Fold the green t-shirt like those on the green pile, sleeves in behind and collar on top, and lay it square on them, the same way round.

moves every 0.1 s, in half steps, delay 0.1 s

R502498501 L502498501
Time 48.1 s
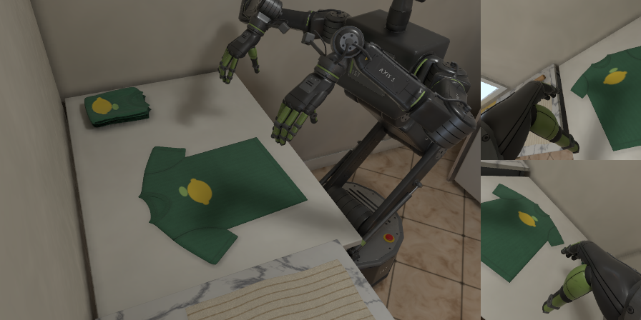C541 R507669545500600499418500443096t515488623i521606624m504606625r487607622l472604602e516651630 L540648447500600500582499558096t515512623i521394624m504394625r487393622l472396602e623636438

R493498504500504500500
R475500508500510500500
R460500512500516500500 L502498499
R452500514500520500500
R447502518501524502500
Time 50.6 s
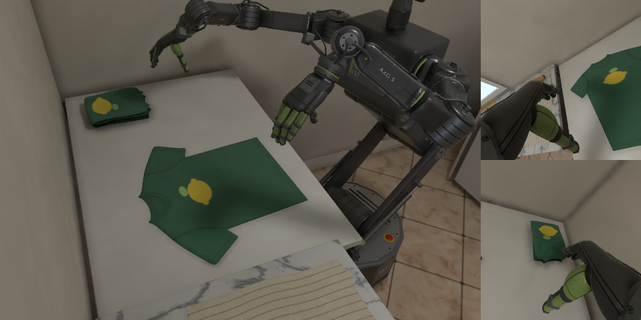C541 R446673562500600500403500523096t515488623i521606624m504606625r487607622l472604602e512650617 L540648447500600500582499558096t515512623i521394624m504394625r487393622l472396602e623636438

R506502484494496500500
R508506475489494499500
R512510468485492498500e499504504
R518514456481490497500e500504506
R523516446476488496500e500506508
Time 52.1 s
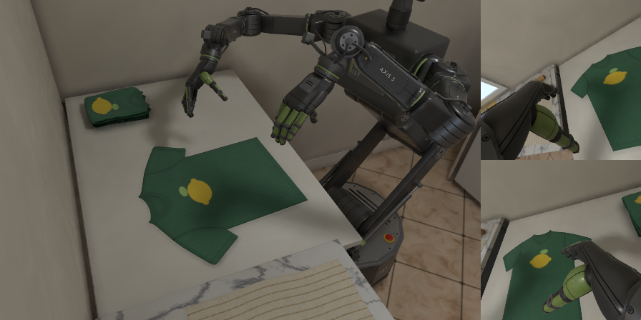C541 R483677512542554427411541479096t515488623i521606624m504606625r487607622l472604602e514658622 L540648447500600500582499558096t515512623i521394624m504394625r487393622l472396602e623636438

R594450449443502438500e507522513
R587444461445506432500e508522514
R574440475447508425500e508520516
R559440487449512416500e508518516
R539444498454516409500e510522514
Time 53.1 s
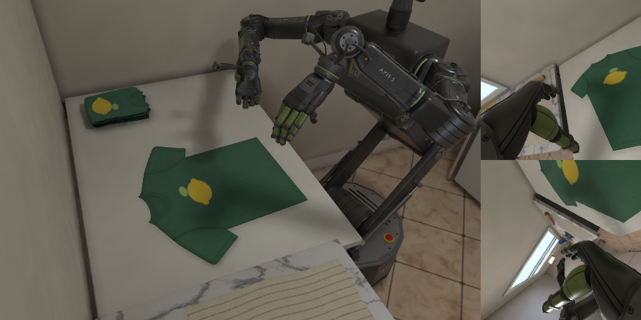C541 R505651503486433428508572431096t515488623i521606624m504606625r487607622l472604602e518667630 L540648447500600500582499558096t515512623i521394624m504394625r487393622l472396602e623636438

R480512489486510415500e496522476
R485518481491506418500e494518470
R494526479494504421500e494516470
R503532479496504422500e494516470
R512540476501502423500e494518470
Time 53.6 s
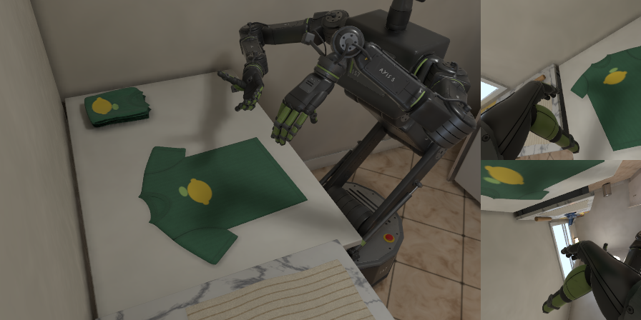C541 R498658499434461436550541423096t515488623i521606624m504606625r487607622l472604602e517673624 L540648447500600500582499558096t515512623i521394624m504394625r487393622l472396602e623636438

R523544477503498425500e496516470
R534548479508498426500e497514472
R545548482512496427500e496510470
R558546483515494430500e496506470
R567540489518494433500e494500470
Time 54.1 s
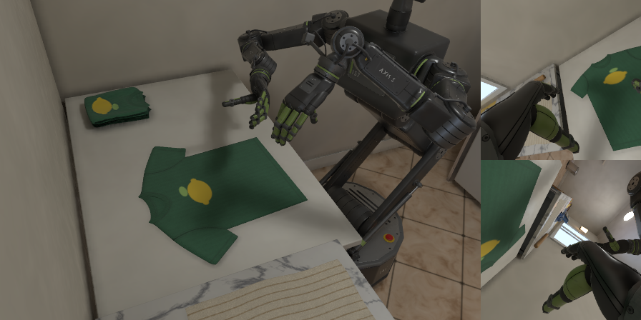C541 R507674493427519435567504426096t515488623i521606624m504606625r487607622l472604602e516677616 L540649447500600501582499558096t515512623i521394624m504394625r487393622l472396602e623636438

R576536497523494438500e493494473
R582534504529494443500
R585530511534492448500
R588526521536492454500
R586520527537492459500
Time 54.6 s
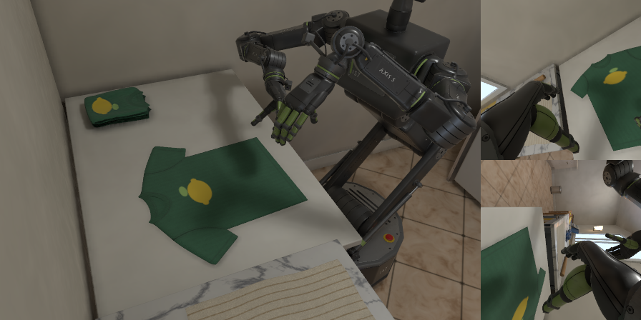C541 R530686494455570444568486428096t515488623i521606624m504606625r487607622l472604602e514675608 L540648447500600501582499558096t515512623i521394624m504394625r487393622l472396602e623636438

R581516533536490464500
R576512538535490468500e493478479
R569508542534492473500e494476479
R563504544533492477500e495480481
R554502542532492479500e497484480
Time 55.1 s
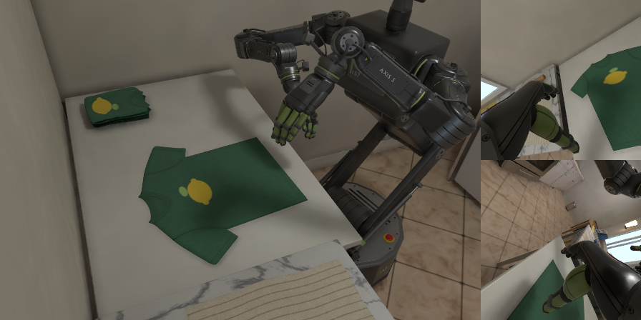C541 R552691506483594470570490429096t515488623i521606624m504606625r487607622l472604602e513670602 L540648447500600501582499558096t515512623i521394624m504394625r487393622l472396602e623636438

R547500539528492482500e498488484
R541496537524494488500e498490486
R534496535520494491500e499492488
R526496528518494491500e499490488
R521496524515496494500
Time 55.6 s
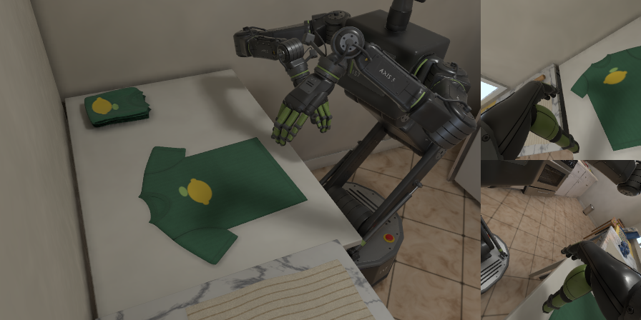C541 R563691517497600493574497433096t515488623i521606624m504606625r487607622l472604602e512667598 L540649447500600501582499558096t515512623i521394624m504394625r487393622l472396602e623636438

R515498517509498496500
R509498510506498498500
R505498505
hold
R501498502
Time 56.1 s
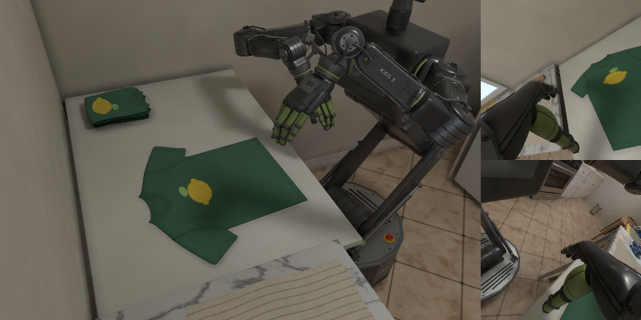C541 R566691520500600500575500434096t515488623i521606624m504606625r487607622l472604602e512665597 L540649447500600501582499558096t515512623i521394624m504394625r487393622l472396602e623636438

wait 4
R503496503
hold
hold
hold
B504502494
B514506482
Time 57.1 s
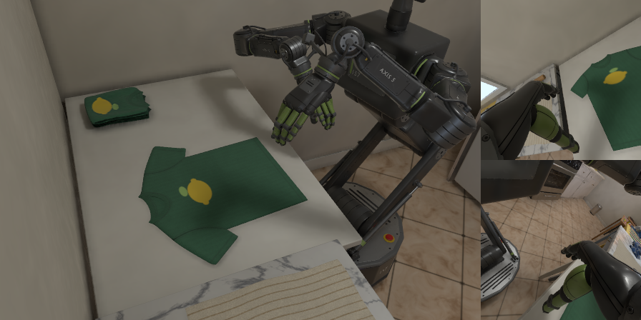C541 R566690520500600500575500434096t515488623i521606624m504606625r487607622l472604602e512665597 L540648447500600501582499558096t515512623i521394624m504394625r487393622l472396602e623636438

B526511466
B537515452
R494502493501500498500 B545518441
B550520434
B552520432
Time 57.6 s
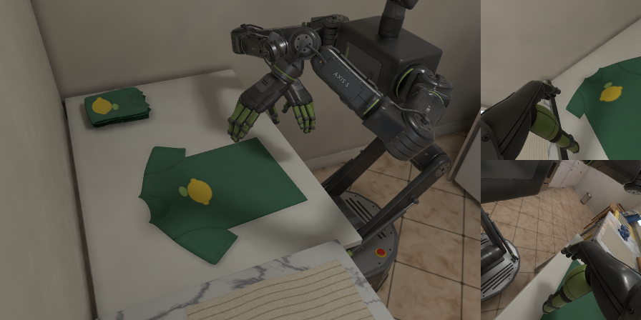C541 R549690515500600500563500422096t515488623i521606624m504606625r487607622l472604602e508665599 L510649447500600501590499543096t515512623i521394624m504394625r487393622l472396602e595636426

B551519433
B546517439
B538515449
B529512461
B517507477
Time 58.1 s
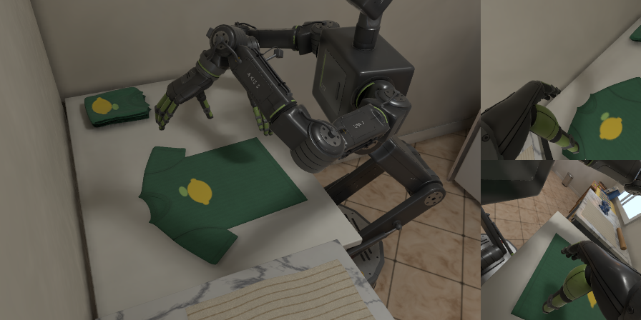C541 R524691513501600500543500410096t515488623i521606624m504606625r487607622l472604602e504665605 L471649456501600500598499521096t515512623i521394624m504394625r487393622l472396602e548636416

hold
hold
hold
hold
hold
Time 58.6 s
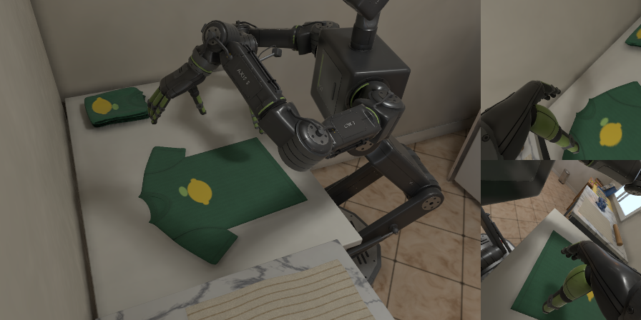C541 R523690514500600500541500409096t515488623i521606624m504606625r487607622l472604602e503665606 L469648458500600500598500519096t515512623i521394624m504394625r487393622l472396602e540636415

hold
hold
hold
hold
hold
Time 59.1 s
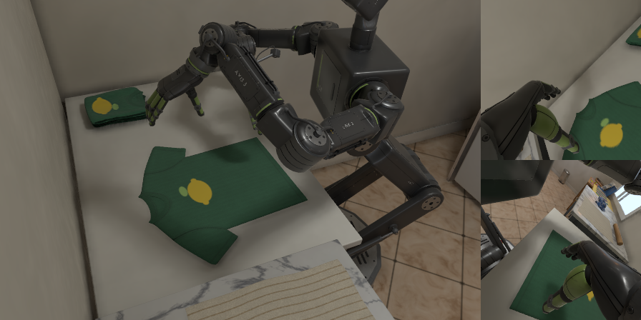C541 R522690514500600500541500409096t515488623i521606624m504606625r487607622l472604602e503665606 L467649458501600500598499519096t515512623i521394624m504394625r487393622l472396602e539636416

R501504502t500508501i500493501m500492500r500492500l500494503 L497510503500506500500t500492501i500507501m500508500r500508500l500506503
R502508501t500512501i500488501m500488500r500488500l500491505 L491524506500514500500t500489501i500512501m500512500r500512500l500509505
R502512501t500512501i500486501m500488500r500488500 L490532509500518500500t500488501i500514501m500512500r500512500
R502512501t500512500i500488500m500488500r500488500l501494503 L490534511500520500500t500488500i500512500m500512500r500512500l501506503
R504514501500498500500t500512500i500489500m500488500r500488500l501492503 L488538511500522500500t500488500i500511500m500512500r500512500l501508503
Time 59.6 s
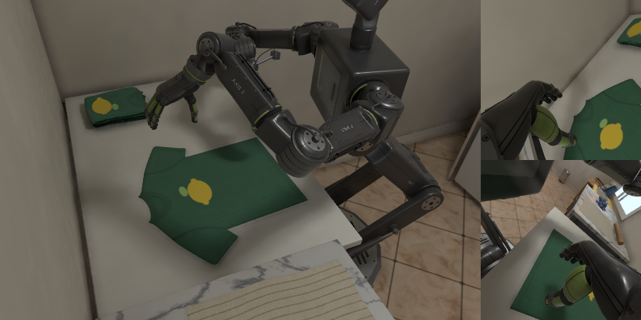C541 R522693514500600500541500409078t515500624i521592626m504594625r488595622l472596607e504666606 L465654459501600500600499508078t515500624i521408626m504406625r488405622l472404607e539639415

R504516501t500512500i500490500m500488500r500488500l501490502 L487540512501524502500t500488500i500510500m500512500r500512500l501510502
R502516499t500506500i500498500m500499500r500494500l500491501 L485546512501524502500t500494500i500502500m500501500r500506500l500509501
R502518501t501517498i500492499m500496499r500496500l500494500 L483550513500526500500t501483499i500508500m500504500r500504500l500506500
R504520501t500503500i500498500m500498500 L481552513500530500500t500497500i500502500m500502500
R504520501500498500500t501514498i500490499m500493499 L481552513500530500500t501485498i500510499m500507499
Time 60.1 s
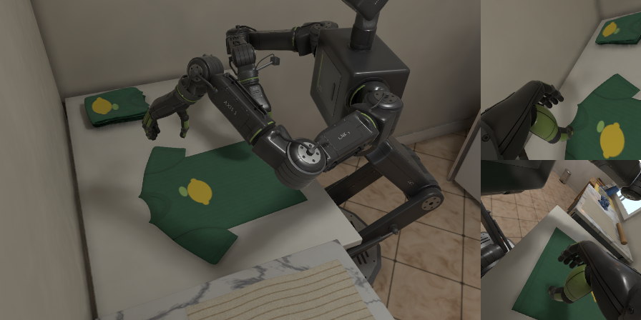C541 R522698514500600500542500409049t516518624i521580625m504584625r488582622l473584609e505669607 L460667462501600500599499484050t516483624i521420626m504416625r488418622l473416609e539647414

R502520501t499494500i500501500m500498500 L481554515500530500500t499506500i500499500m500502500
R502520501t499494500 L481556515501532502500
R502522501t499491501 L479558516501534502500e492528510
R504522501 L479558514501532502500
R505522503500498500500 L479560514500532500500
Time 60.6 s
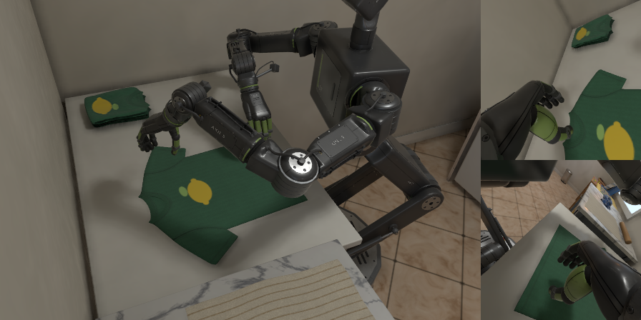C541 R522704514500600500543500410051t515514624i521580625m504580625r488581622l473583609e506673608 L454683466500600500589500455051t515486624i521420626m504420625r488419622l473417609e537656416

R502522501 L481558515500532500500
R502520501 L481554515501532502500
R504520501 L481554513501530502500
R504520501 L481552513500530500500
R502518501498498501500 L483550513500528500500
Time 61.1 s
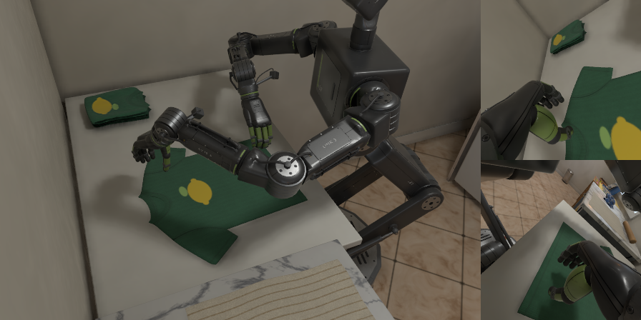C541 R523710514501600500544500410052t515513624i521580625m504580625r488581622l473583609e507676608 L448700469500600500572500430051t515486624i521420626m504420625r488419622l473417609e532664423

R502518501 L485548512499526502500
R502516501 L487542512499524502500
R502514501 L487538512500524500500
R502512501 L488534509500522500500
R502510501 L489530507498518501500
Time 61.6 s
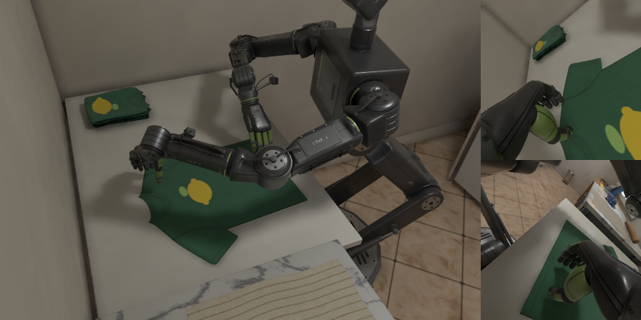C541 R523715515501600500544499410052t515513624i521580625m504580625r488581622l473583609e509679609 L443713473500600500553500415051t515487624i521420626m504420625r488419622l473417609e526669434

R502508499501498502500 L491526506498514501500
R502504499 L497512503501508502500
R504500499500500500500
L502498499
hold
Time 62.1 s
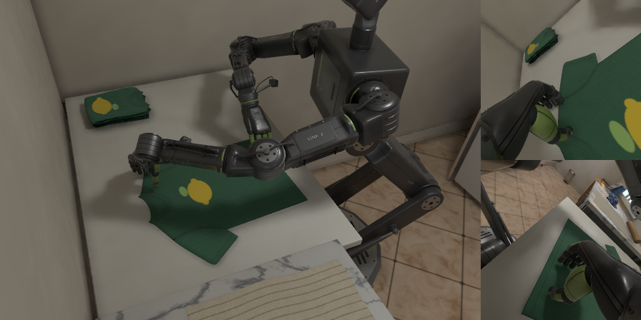C541 R523717515500600500545500411052t515513624i521580625m504580625r488581622l473583609e509680609 L441717474500600500545500411051t515487624i521420626m504420625r488419622l473417609e523669442

hold
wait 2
L504496501
L506494500
hold
hold
